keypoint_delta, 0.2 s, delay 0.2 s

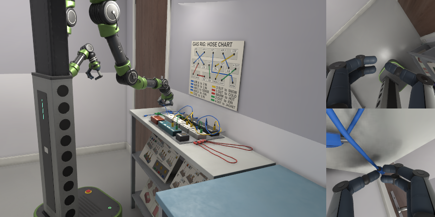R 23 451 1916, -19 75 63, -96 -27 4, 3, tips 0 -10 130, 12 12 131, -12 6 130. L -530 275 1968, -15 94 29, 95 23 -23, 16, tips 0 17 130, 12 -16 131, -12 -16 131. Base. Camera 1334, 1 24 97, 100 -3 0

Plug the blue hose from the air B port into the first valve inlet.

R506440454499475526512470532t500506497i500491496m500497498 L500500500495499500504501498t500500500i500499500m500500500 B500500500
